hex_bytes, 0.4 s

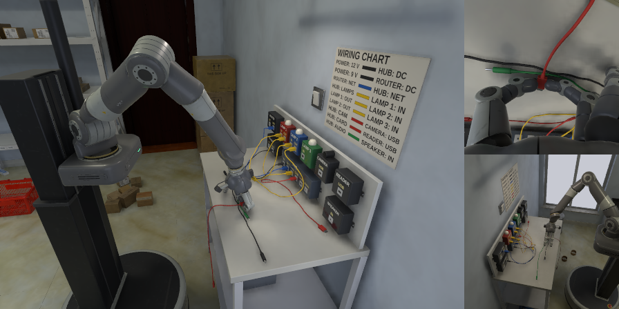R 45 663 855, 18 98 11, -44 -3 90, 11, tips 0 -19 157, 30 119 162, 0 16 159, -30 112 167. Camera 671, 0 45 89, 100 1 0

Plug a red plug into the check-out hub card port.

7A380763A800800800FFF8007BE82A80078A84980086184F800783847
